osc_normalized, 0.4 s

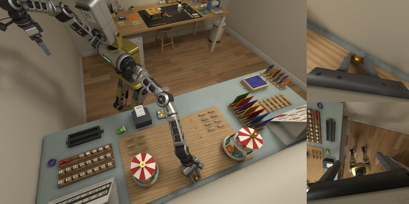R 398 -67 503, 0 0 -100, 0 -100 0, 110. L 211 903 26, 9 70 -71, 99 -13 0, 38. Base. Camera 437 811 921, -39 -42 -82, -71 70 -2

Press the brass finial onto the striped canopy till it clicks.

[0.000, 0.000, 0.000, 0.000, 0.000, 0.000, -1.00, -0.001, 0.002, -0.002, 0.000, 0.000, 0.000, 1.00, 0.000, 0.000, 0.000]
